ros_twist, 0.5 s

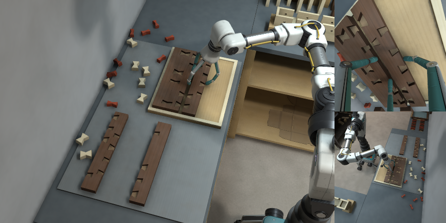R 586 -443 854, 29 5 -96, -50 86 -11, 87, tips 0 -50 199, 44 26 200, -42 24 200. Base. Camera 389 891 2259, 15 -61 -78, -96 -27 2

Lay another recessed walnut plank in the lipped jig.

twist: {linear: {x: 0.026, y: 0.000, z: 0.002}, angular: {x: 0.01, y: 0.00, z: 0.00}}
gripper: {position: 0.085}
thumb: {thumb_x: 0.000, thumb_y: 0.000, thumb_z: 0.000}
index: {index_x: -0.001, index_y: 0.000, index_z: -0.002}
middle: {middle_x: 0.000, middle_y: 0.000, middle_z: 0.000}
cmd_vel: {linear: {x: 0.000, y: 0.000}, angular: {z: 0.000}}
